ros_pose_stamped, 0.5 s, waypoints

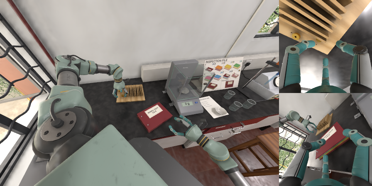R 466 89 979, 20 97 -15, 16 -19 -97, 69, tips 0 -8 147, 53 28 147, -51 30 147. L 390 565 937, -1 0 -100, 33 -94 0, 65, tips 0 41 147, 35 -20 147, -35 -20 147. Base. Head 43 45. Camera 85 58 1528, 51 48 -71, 68 -73 0
right_pose: {position: {x: 0.4656, y: 0.0885, z: 0.9790}, orientation: {x: -0.760, y: 0.005, z: -0.129, w: 0.637}}
right_gripper: {position: 0.0692}
right_thumb: {thumb_x: 0.0000, thumb_y: -0.0080, thumb_z: 0.1468}
right_index: {index_x: 0.0534, index_y: 0.0282, index_z: 0.1466}
right_middle: {middle_x: -0.0512, middle_y: 0.0300, middle_z: 0.1469}
left_pose: {position: {x: 0.3898, y: 0.5651, z: 0.9370}, orientation: {x: -0.986, y: -0.169, z: 0.005, w: 0.000}}
left_gripper: {position: 0.0646}
left_thumb: {thumb_x: 0.0000, thumb_y: 0.0406, thumb_z: 0.1467}
left_index: {index_x: 0.0349, index_y: -0.0202, index_z: 0.1465}
left_middle: {middle_x: -0.0348, middle_y: -0.0199, middle_z: 0.1466}
base: {forward: 0.0000, left: 0.0000, turn_left: 0.000}
head: {pan: 0.750, tilt: 0.787}

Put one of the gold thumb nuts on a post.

right_pose: {position: {x: 0.4654, y: 0.0886, z: 0.9791}, orientation: {x: -0.760, y: 0.005, z: -0.129, w: 0.637}}
right_thumb: {thumb_x: 0.0000, thumb_y: -0.0080, thumb_z: 0.1471}
right_index: {index_x: 0.0533, index_y: 0.0278, index_z: 0.1466}
right_middle: {middle_x: -0.0514, middle_y: 0.0303, middle_z: 0.1469}
left_pose: {position: {x: 0.4034, y: 0.5675, z: 0.9192}, orientation: {x: -0.977, y: -0.214, z: -0.001, w: 0.004}}
left_gripper: {position: 0.0648}
left_thumb: {thumb_x: 0.0000, thumb_y: 0.0407, thumb_z: 0.1466}
left_index: {index_x: 0.0351, index_y: -0.0201, index_z: 0.1464}
left_middle: {middle_x: -0.0349, middle_y: -0.0199, middle_z: 0.1465}
base: {forward: 0.0000, left: 0.0001, turn_left: -0.001}
